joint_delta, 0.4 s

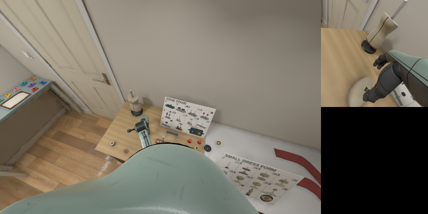R joints -33 -3 101 -11 -64 17, 489 242 94, -2 -4 -100, 95 30 -3, 95, tips 20 -1 149, 31 113 150, 8 113 150, -13 48 80. Torso joints 772. Base. Head 12 54. Camera 101 14 983, 57 12 -81, 20 -98 0

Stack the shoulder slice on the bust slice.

R600504488729516237499i500500500r500500500 B500500500 E500500
